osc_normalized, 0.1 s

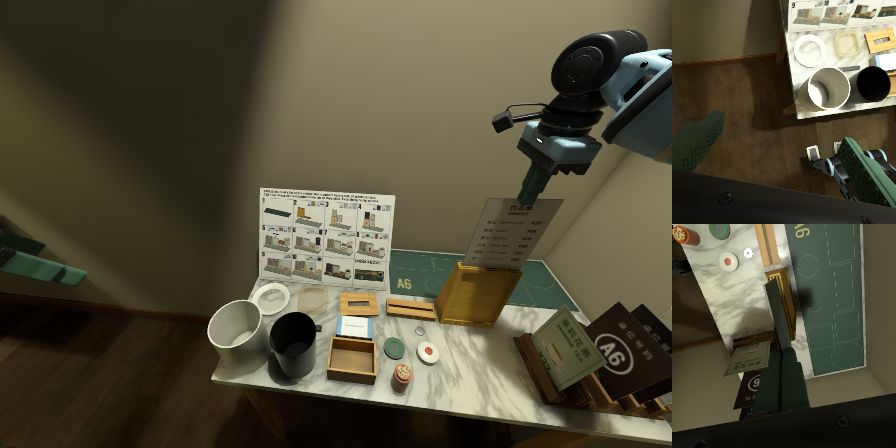R 588 -301 395, 2 -6 -100, 100 0 2, 0. L 343 421 393, 39 -15 -91, -35 -94 0, 110. Base. Camera 166 10 631, 78 9 -62, 12 -99 0

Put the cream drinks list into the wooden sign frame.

[0.009, 0.007, -0.007, -0.001, 0.007, 0.000, 1.00, 0.000, 0.000, 0.000, 0.000, 0.000, 0.000, -1.00, 0.000, 0.000, 0.000]
